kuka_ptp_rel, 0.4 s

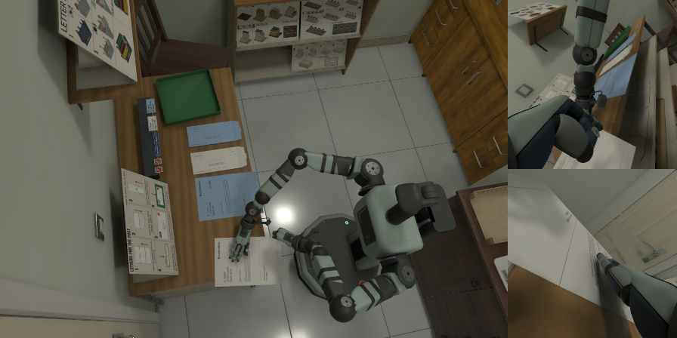R joints 94 25 55 72 7 -14 -86, 622 -47 786, 14 20 -97, 51 83 24, 26, tips 47 87 62, 23 122 80, 2 130 84, -15 122 81. L joints 113 20 62 122 30 41 -39, 468 -53 886, 27 -21 -94, -74 58 -34, 0, tips 18 -37 67, 15 -40 104, 5 -37 63, -9 -34 56. Torso joints 648. Base. Camera 750 282 2589, -13 -36 -93, -98 17 7

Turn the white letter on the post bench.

R: PTP_REL {A1 0.04, A2 0.05, A3 0.00, A4 0.10, A5 0.01, A6 0.05, A7 -0.01}
R: GRIP(11.2)
R: SET_index({index_x -1.1, index_y 0.1, index_z 1.7})
R: SET_middle({middle_x 0.4, middle_y -1.1, middle_z 1.2})
R: SET_ring({ring_x 0.9, ring_y 0.1, ring_z 0.1})
L: PTP_REL {A1 -4.72, A2 -7.36, A3 -1.07, A4 -5.48, A5 -2.17, A6 3.51, A7 -0.68}
